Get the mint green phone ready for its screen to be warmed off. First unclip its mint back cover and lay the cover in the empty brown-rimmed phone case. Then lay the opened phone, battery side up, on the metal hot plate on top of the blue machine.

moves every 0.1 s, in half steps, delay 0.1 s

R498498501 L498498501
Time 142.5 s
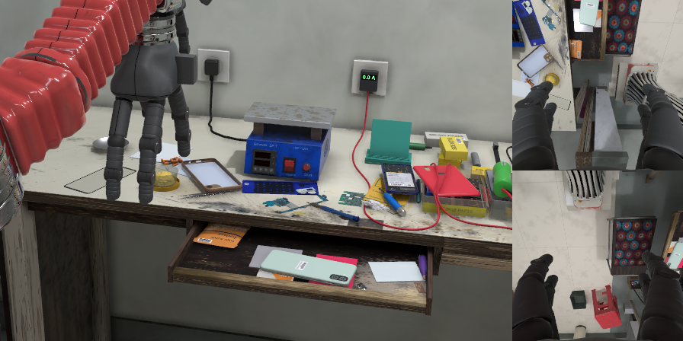C522 R469585471500600500520500598126t518426647i518574647m482574647r482426647e437560403 L461585581500600500480500402126t518574647i518426647m482426647r482574647e387538614

R498502501 L498502501
R500514500e503520501 L500514500e502516499
R502530499e504538499 L499528498e502532499
R503550498499500503500e508552497 L499544498e502542499
R504564499501500504500e508560497 L500550500e499540498
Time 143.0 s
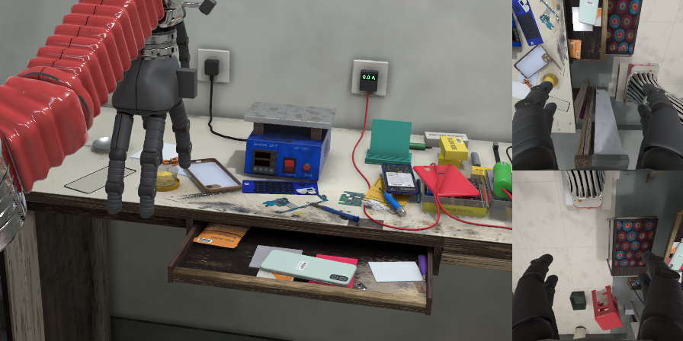C522 R470590471500600500520500598126t518426647i518574647m482574647r482426647e438564403 L461589581500600500480500402126t518574647i518426647m482426647r482574647e387541614

R504568499501500504500e508564497 L498552501e501540497
R504562499501500504500e508562497 L500544500500500500500e501538497
R506558498501500504500e508558497 L500542500e501536497
R504556499501500504500e508558497 L498540501e499534496
R504556499502500503500e509558496 L497540499e498534497
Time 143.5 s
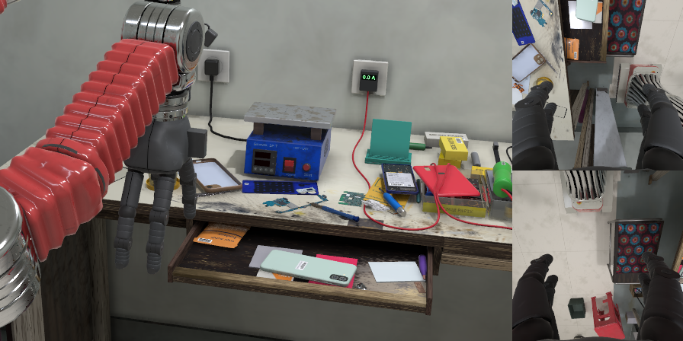C522 R471608470495600501520500598126t518426647i518574647m482574647r482426647e440579403 L461603581499600500480500402126t518574647i518426647m482426647r482574647e387551614

R504556499502500503500e509558496 L497540499e498536497
R504556499501500504500e509558499 L498538501e498534497
R504556499501500504500e509556499 L498536501e498532497
R502548499501500504500e509552499 L497530499e497530495
R502528499e509538499 L497516499e497526495
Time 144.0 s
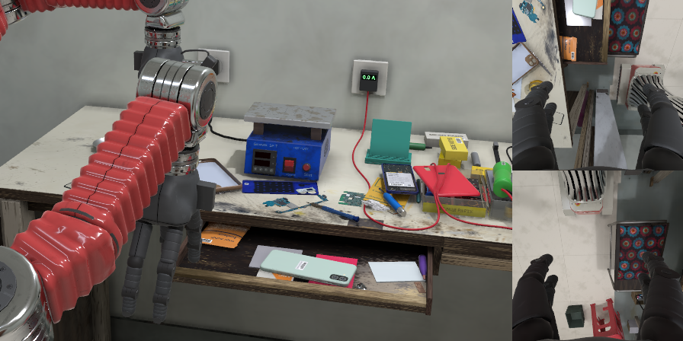C522 R473623470491600502520500598126t518426647i518574647m482574647r482426647e442594402 L461613581499600500480500402126t518574647i518426647m482426647r482574647e386560613

hold
hold
hold
hold
hold
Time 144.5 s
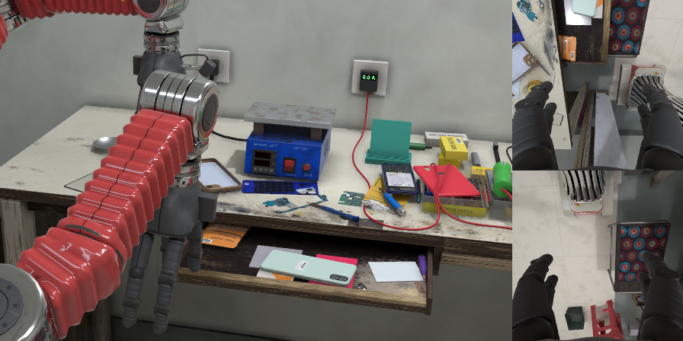C522 R473625470491600502520500598126t518426647i518574647m482574647r482426647e444598402 L461614581500600500480500402126t518574647i518426647m482426647r482574647e386563612

L535520495500504500500t500497500i500503500m500503500r500497500
L569538491500506500500t500493500i500507500m500507500r500493500
L575544492500506500500t500490500i500510500m500510500r500490500
L554530497t500489500i500510500m500510500r500490500
L537516497501502497500t500491500i500510500m500510500r500490500
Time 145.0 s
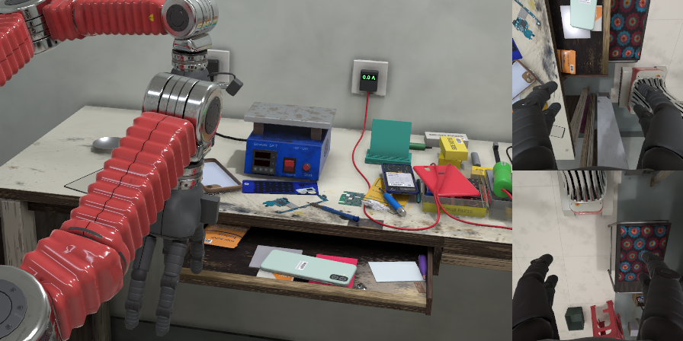C522 R473626470491600502520500598126t518426647i518574647m482574647r482426647e444599402 L473622580499600500476500403115t518565647i518435647m482435647r482565647e398573613

L537518497501502497500t500493500i500511500m500511500r500489500
L543522495499504498500t500495500i500511500m500511500r500489500e525446480
L553526492500506500500t500495500i500511500m500511500r500489500e536420468
L563530493501506497500t500494500i500511500m500511500r500489500e551418455
L570538493499506498500t500493500i500511500m500511500r500489500e565428446
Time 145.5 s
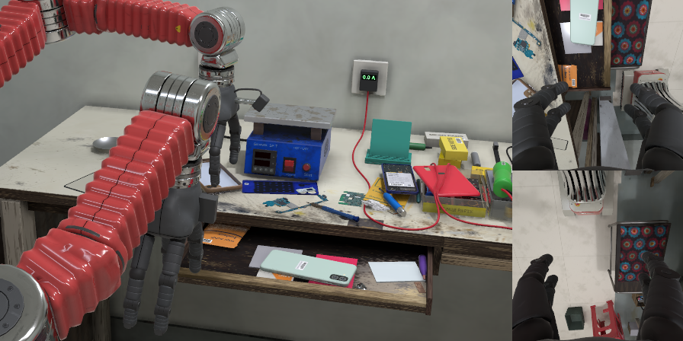C522 R473625470491600502520500598126t518426647i518574647m482574647r482426647e444599402 L485628578499600500473500404088t518555647i518450647m482450647r482550647e408566609

L582544492499506498500t500492500i500512500m500512500r500488500e579446438
L588546490501508497500t500492500i500512500m500512500r500488500e589476439
L592550489501508497500t500491500i500505500m500505500r500495500e591504442
L596552492498508497500t500491500i500505500m500505500r500495500e591522442
L596550492498508497500t500491500e588536441
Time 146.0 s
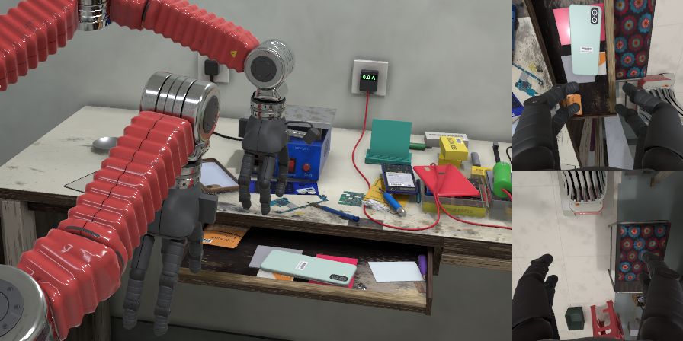C522 R473625470491600502520500598126t518426647i518574647m482574647r482426647e444599402 L507641576499600500467500406062t518542647i518464647m482464647r482536647e429556593

L585544492501508497500t500495500
L547524494t500495500
L516504499t500496499i500506499m500506499r500494499
Lt500498500i500500499m500500499r500500499
Lt500499500i500499500r500501500
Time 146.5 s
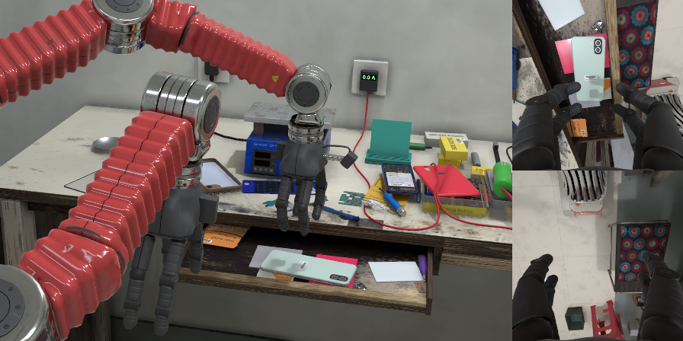C522 R473625470491600502520500598126t518426647i518574647m482574647r482426647e444599402 L522649574499600500463500407048t518533647i518469646m482469646r482531646e445563582

Lm500498500
hold
L497494502
hold
L498494501
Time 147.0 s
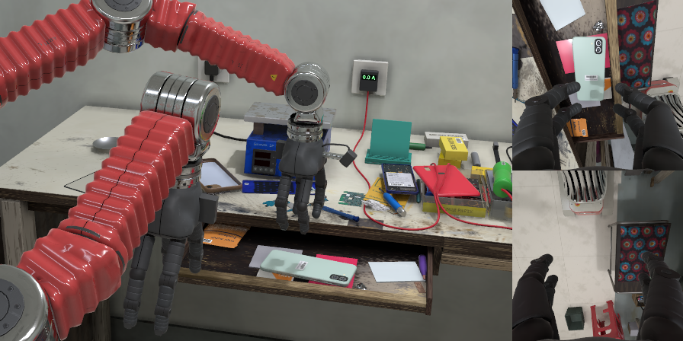C522 R473625470491600502520500598126t518426647i518574647m482574647r482426647e444599402 L521649574500600500463500407050t518533647i518467647m482467646r482533647e444563582

hold
hold
L512528511500498500500
L524558520
L523570518500498500500
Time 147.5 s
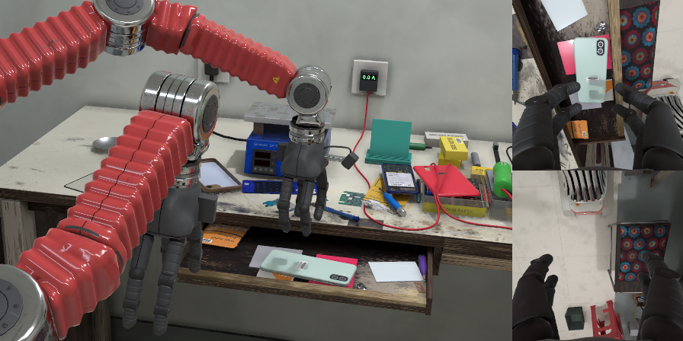C522 R473625470491600502520500598126t518426647i518574647m482574647r482426647e444599402 L523652576500600500464500407050t518533647i518467647m482467646r482533647e445564582

L512556511
L502544503
L498542501
L500538500
L498530501
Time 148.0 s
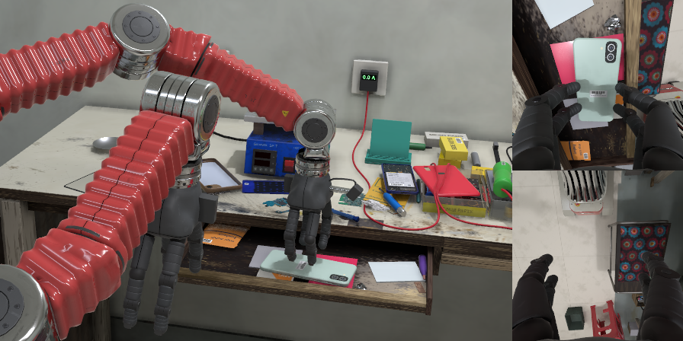C522 R473625470491600502520500598126t518426647i518574647m482574647r482426647e444599402 L526667578500600500464500407050t518533647i518467647m482467646r482533647e451573579

L498520501
L498514501
L499506498
L499500498
hold
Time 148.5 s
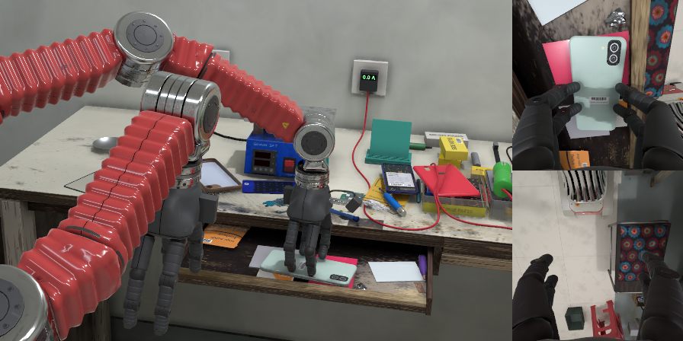C522 R473625470491600502520500598126t518426647i518574647m482574647r482426647e444599402 L526671578500600500464500407050t518533647i518466647m482467646r482533647e452576578

Li500501500
hold
L499504503500498500500
L503506508500494500500
L506508513500488500500
L509508516500484500500r500499500
L510508518500482500500m500499501
L514508517500482500500i500498501m500498501
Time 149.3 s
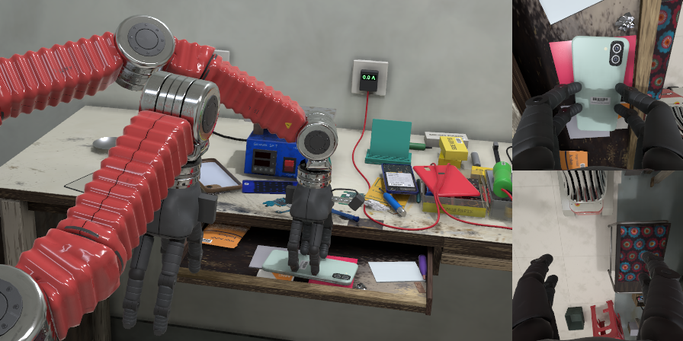C522 R473625470491600502520500598126t518426647i518574647m482574647r482426647e444599402 L527671579500600500471500404048t518533647i518469646m482468646r482535646e453578577

L518506512502488499500i500497501r500497501
L519508504m500497501
L520508498i500497501r500496501e522520472
L522506497500500500500i500497501e524518464
L516498499e516508474
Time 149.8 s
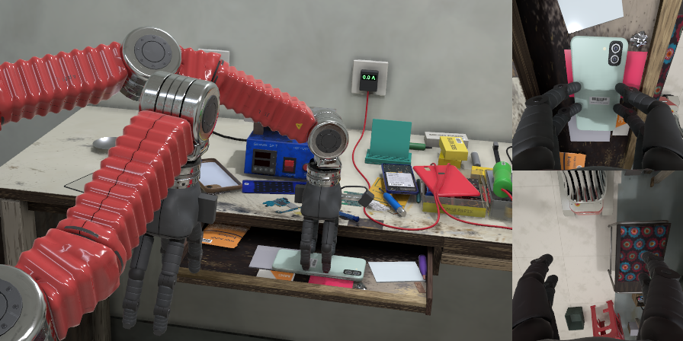C522 R473625470491600502520500598126t518426647i518574647m482574647r482426647e443599402 L532671581500600500479500402050t518533647i518467647m482467647r482533647e456582573

L504492499t500502500i500497500m500498500r500501500e504496492
L492490503t500505500i500493500m500495500r500505500e495484506
L485488503t500508500i500490500m500492500r500510500
L482492503t500510500i500490500m500490500r500512500
L484494501t500511500i500490500m500489500r500513500
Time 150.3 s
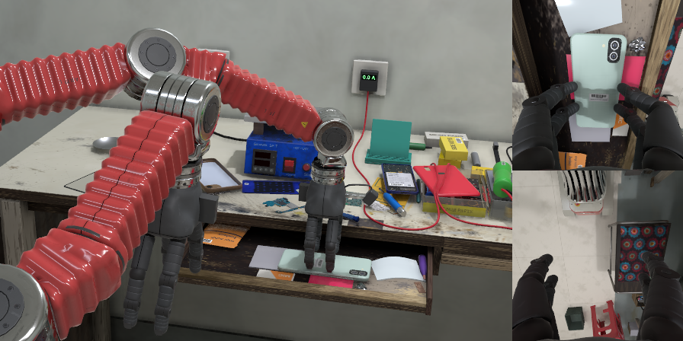C522 R473625470491600502520500598126t518426647i518574647m482574647r482426647e444599402 L533670581500600500479500402060t518537647i518461647m482462647r482536647e457580571

L482494503t500511500i500491500m500489500r500512500
L482494503
L487496502
hold
hold
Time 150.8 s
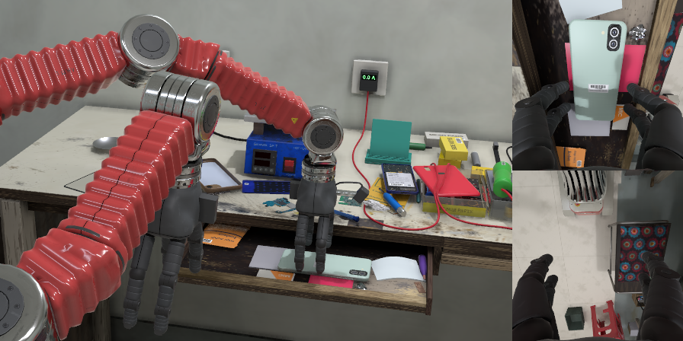C522 R473625470491600502520500598126t518426647i518574647m482574647r482426647e444598402 L529670581500600500479500402086t518551647i518449647m482449647r482551647e454576574

hold
L498504501500502500500
L499512503500504500500
L499516503
L499514503
L498512501
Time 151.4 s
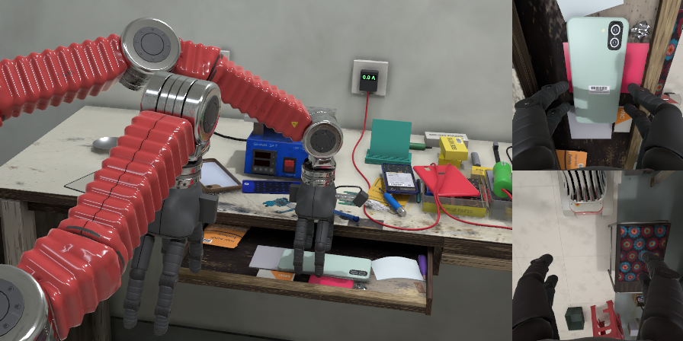C522 R473625470491600502520500598126t518426647i518574647m482574647r482426647e443599402 L529672582500600500478500403086t518551647i518449647m482448647r482551647e455578574

L500510500
L499510498
L499512498
hold
Lt500501500i500500499r500501500
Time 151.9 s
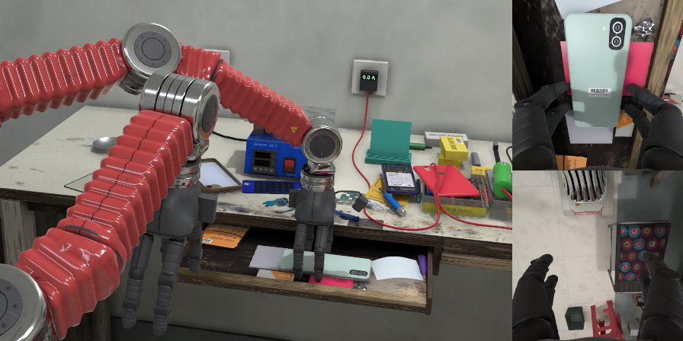C522 R473625470491600502520500598126t518426647i518574647m482574647r482426647e443598402 L529674582500600500478500403086t518551647i518449647m482448647r482551647e455579573

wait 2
Lt500495500i500503500m500503500r500497500
Li500506501m500505500r500496500
Lr500495500
hold
Lm500506500r500495500
Lr500495500
Lm500506500r500495500
Lt501495500i500501500m500506500r500495500
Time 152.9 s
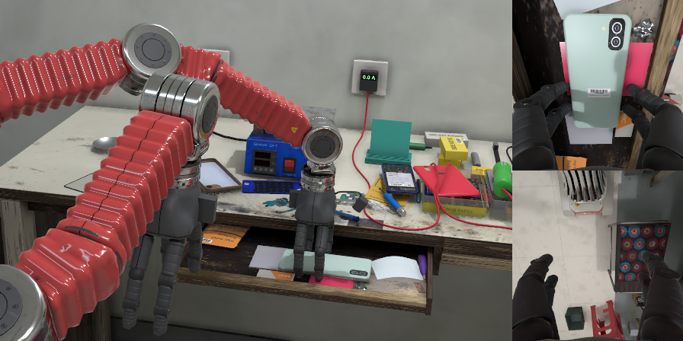C522 R473625470491600502520500598126t518426647i518574647m482574647r482426647e443599402 L529674582500600500477500403085t518550646i518449646m482452646r482548646e455579573

Lr500494500
Lm500506500
Lt500495500r500494500
Lt500495501m500501501
Lt500494501r500499501
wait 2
Lt500492500i500512501m500512500r500489500
Lt500476497i500535496m500534494r500467493
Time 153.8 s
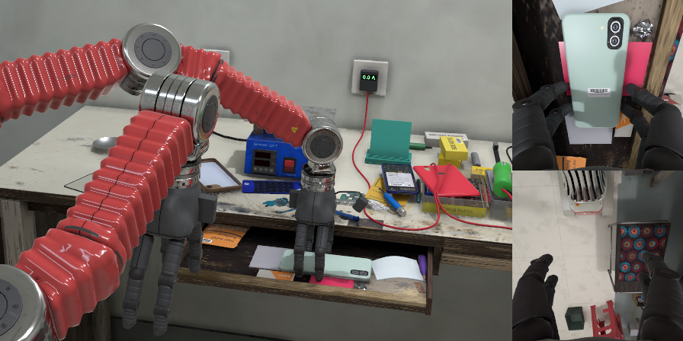C522 R473625470491600502520500598126t518426647i518574647m482574647r482426647e443599402 L529674582500600500477500403084t518549647i518449646m482453646r482544647e455579573

Lt500461491i500554485m500553483r500448482
L497512502t500459488i500557480m500557478r500443476
Lt500459488i500556479m500557477r500442476
Lm500557477
Lt500460488r500442476
hold
R504496502509500499500t500503500i500497500m500497500r500503500 L497506502
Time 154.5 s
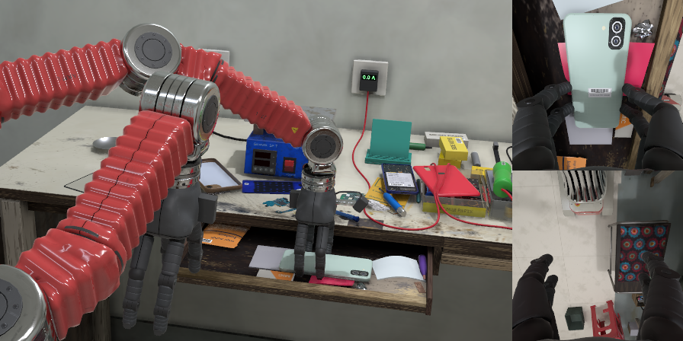C522 R473625470491600502520500598126t518426647i518574647m482574647r482426647e443599402 L529674582500600500477500403070t518542646i518456646m482456646r482543646e456579573

R512496506522504497500t500507500i500493500m500493500r500507500e496506466 L497500502
R517494507535506495500t500510500i500490500m500490500r500510500e493500444 L496490501
R520492508539508493500t500511500i500490500m500490500r500510500e490498436 L496478501
R518492509540508494500t500509500i500490500m500490500r500510500e487514443 L496462498
R517494510540508494500t500507500i500489500m500489500r500511500e486536456 L498452497
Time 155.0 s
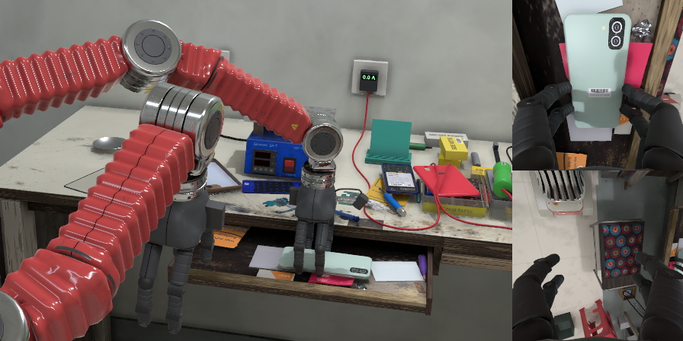C522 R477624472496596526524475594108t518438647i518562647m482562647r482438647e442599393 L529672582500600500478500403070t518542646i518456646m482456646r482543646e455578574

R518494509540506494500t500505500i500489500m500489500r500511500e484550463 L498444497
R518494509539506493500t500505500i500489500m500489500r500511500 L498438494
R517496507539508493500t500506500i500489500m500489500r500511500 L494434485496500501500
R518496509540508494500t500507500i500489500m500489500r500511500 L490432475489500505500
R518496509538506495500t500508500i500489500m500489500r500511500 L487434463481498508500
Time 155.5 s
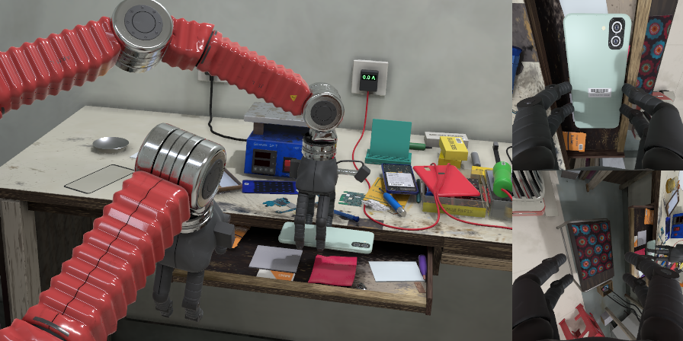C522 R482623476503582558527444578082t518448647i518546647m482546647r482454647e438610383 L528657579499600498478498403070t518542646i518456646m482456646r482543646e452569575

R518496512539506493500t500508500i500496500m500496500r500504500 L485432450472496512500
R517496510539508493500t500509500i500495500m500495500r500505500 L482432442464494515500
R517496510540508494500t500509500 L478432437463494516500
R518496509538508495500t500501500i500492499m500492499r500508499 L478436437464494515500
R518498512539508493500t500513498i500476495m500476495r500524495 L477434435464494515500
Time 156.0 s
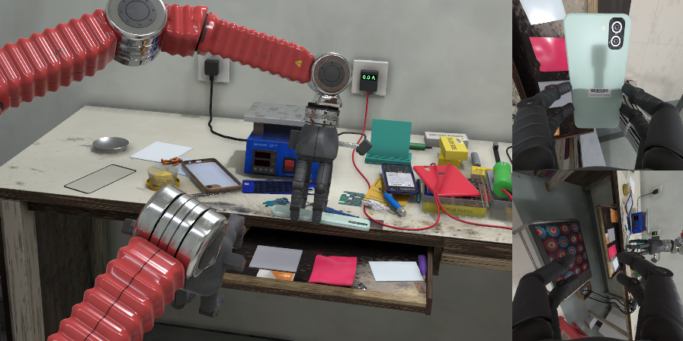C522 R488622479511556582528419552061t518461647i518537647m482537647r482463647e432625379 L524641564488595471484470406070t518542646i518456646m482456646r482543646e450566576

R517496510539506493500t500502500i500501500m500501500r500499500 L478434437465496517500
R518498512539506493500t500502500i500506501m500506501r500494501 L477434435464496518500
R518498512540508494500 L479436434463494516500
R519498514540508494500 L477436435463494516500
R516496513540508494500 L476434437463494516500
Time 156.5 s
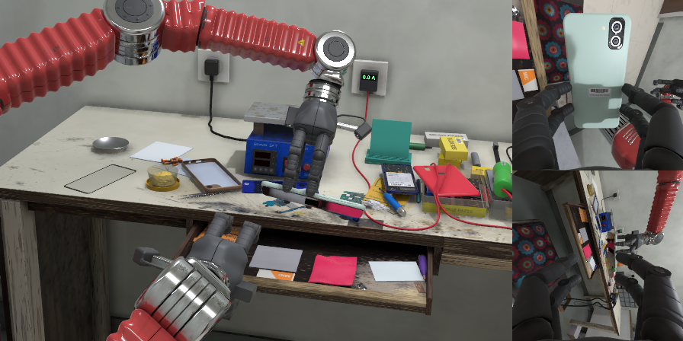C522 R493621482519524595525405519056t518464647i518535647m482535647r482465647e424640381 L518624546477578442495440420070t518542646i518456646m482456646r482542646e450566576

R518496512539508493500 L477436435463496516500
R517498515539508493500 L477436435464496515500
R517496515537508494500 L477438435464494515500
R517498515538508495500 L477446435466494514500
R517496515540508494500 L477460435470496513500
